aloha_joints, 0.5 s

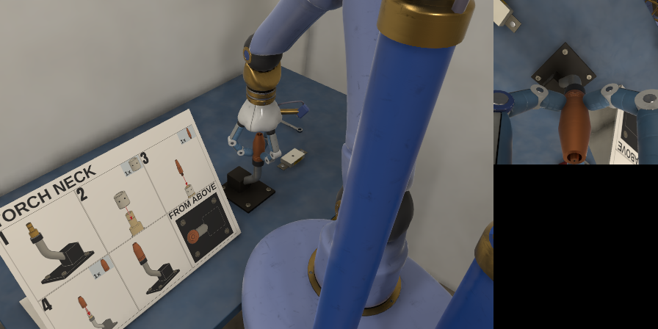R joints 5 12 7 127 -2 41 -124, 405 5 989, 0 0 -100, -61 79 0, 22, tips 0 -20 131, 17 8 131, -16 9 131. Torso joints 581. Base. Camera -265 391 1619, 67 -36 -65, -46 -89 2
[0.092, 0.217, 0.116, 2.219, -0.042, 0.710, -2.170, 0.15, 0.000, -0.020, 0.131, 0.017, 0.008, 0.131, -0.016, 0.009, 0.131, 0.581, 0.000, 0.000, 0.000]

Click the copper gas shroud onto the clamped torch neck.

[0.096, 0.172, 0.121, 2.197, -0.033, 0.777, -2.179, 0.27, 0.000, -0.030, 0.132, 0.026, 0.013, 0.132, -0.025, 0.015, 0.132, 0.581, 0.000, 0.000, 0.000]
